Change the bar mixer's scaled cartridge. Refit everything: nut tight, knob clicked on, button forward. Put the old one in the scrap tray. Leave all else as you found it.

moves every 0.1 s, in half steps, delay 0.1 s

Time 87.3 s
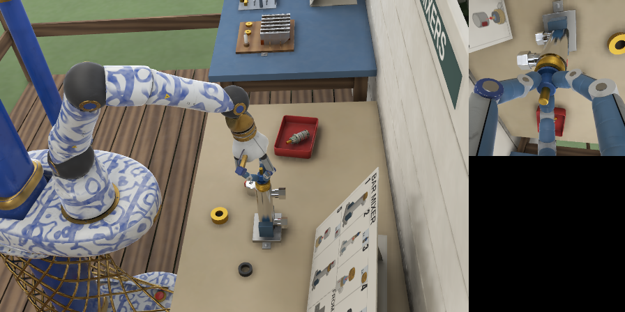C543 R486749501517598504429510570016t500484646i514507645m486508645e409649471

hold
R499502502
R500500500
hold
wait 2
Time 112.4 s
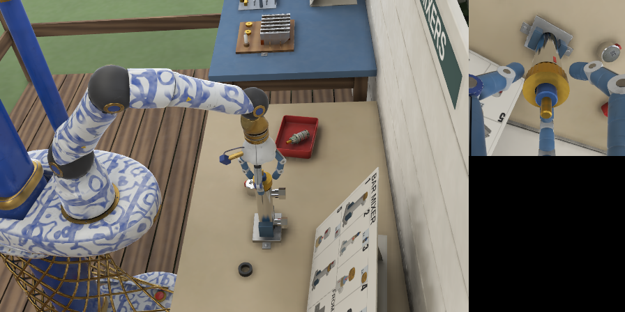C543 R487754501500600500502500600057t500463647i532518647m469518646e419655474

R500500500499384502500
R500500500500384500500
R500500500500384500500
R498502499498386499500
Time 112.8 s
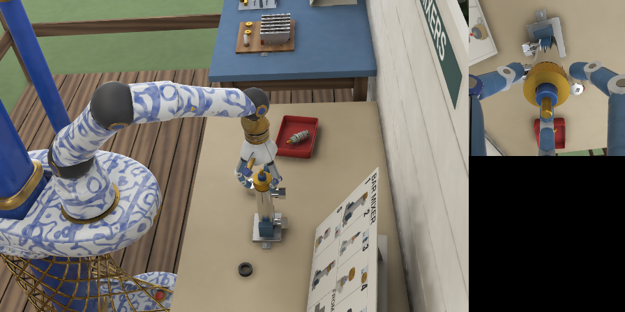C543 R487754501500600500434500575057t500463647i532518647m469518646e420660466

R498502499497384501500e507532463
R500500500497388501500
R501500498499410502500
R500500500500436500500t500503500i497499500m502499501
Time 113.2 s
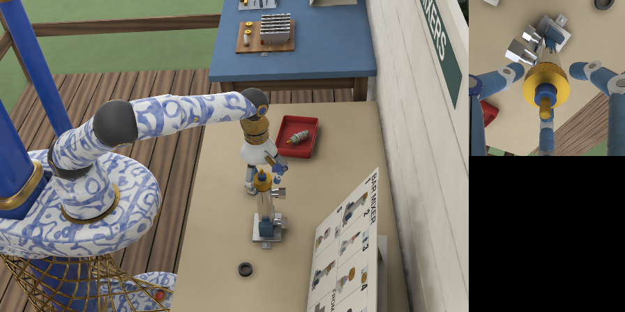C543 R487754501500600500400500492057t500463647i532518647m469518646e422666458

R500500500500448500500t500505500i495497500m504498501
R499500502500454500500t500505500m504498500
R500500500500470500500t500505500i495497500m505497500
Rt500501500i499499500m502499500
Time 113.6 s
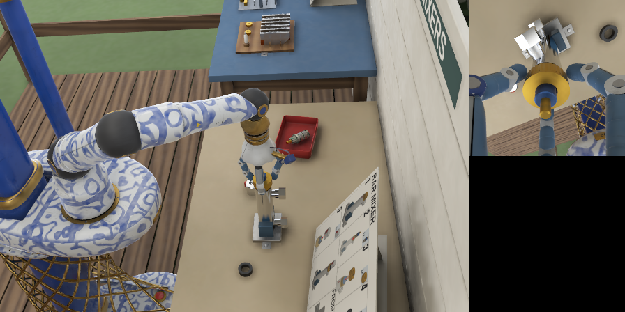C543 R487755501500600500412500452050t500467647i528516647m471517647e422669455

Rt500513496i484491494m516491494
Rt500524490i471483484m529483484
Rt500527487i468481480m533481480
R500498500500506500500t500524489i471483483m530483483
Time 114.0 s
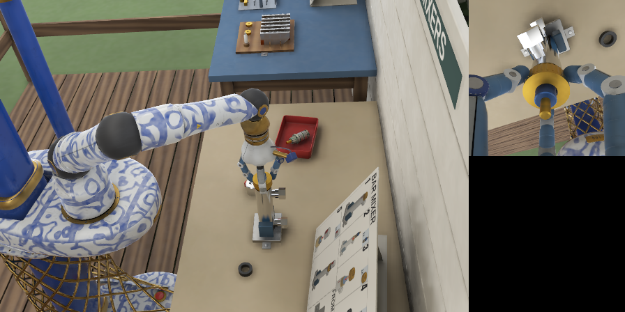C543 R487755501500600500415500447044t500470646i525515646m474515646e422669455

R500498500500516500500t500522490i473484485m528483485
R500498500500554500500i473485485m527483485
R499498502500592500500t500521491e494476522
R499498502501612498500
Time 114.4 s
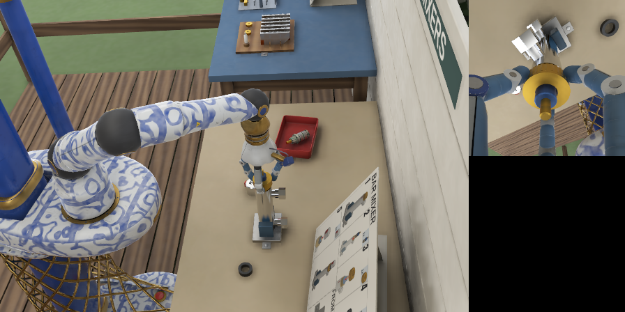C543 R487755501500600500407500463043t500470646i525514646m475516646e422668456

R500498500501616498500
R500498500503616499500
R500496500503616499500
R500496500501616498500
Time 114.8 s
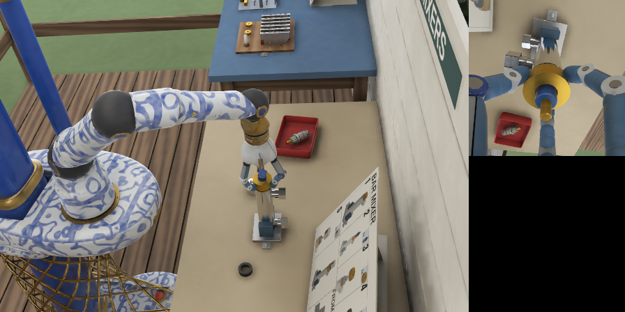C543 R487755501500600501414500551043t500471646i525514646m475516646e421662463

R500498500501616498500
R500496500501616498500
R500496500503616499500e497482530
R500496500501616498500
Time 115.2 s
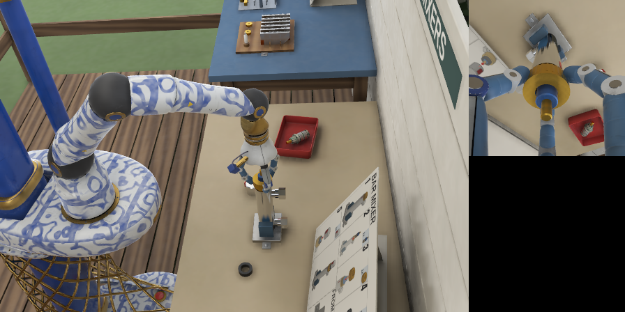C543 R487755501500600500471500596043t500471646i525514646m474516646e419656471

R500496500501616498500
R500496500501616498500
R500496500503616499500
R500496500503616499500t500522491m527482485
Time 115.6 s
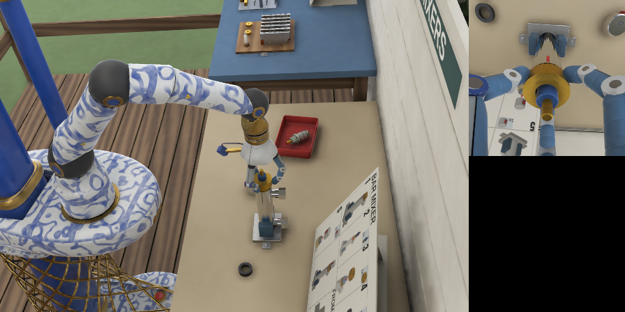C543 R487755501500600500560500580043t500470646i525514646m474516646e419653477

R500496500501616498500
R500496500501616498500
R500496500501616498500
R500496500501616498500e496494523
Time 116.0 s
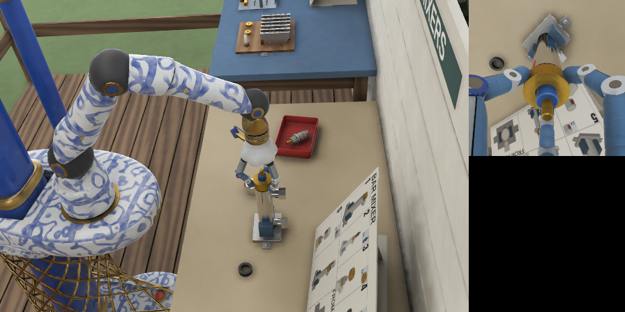C543 R487755501500600500600500509043t500471646i525515646m474515646e418651484

R500496500501616498500
R498496499501616498500t500521491i474485486m527482485
R497496501501616498500
R497496501501616498500
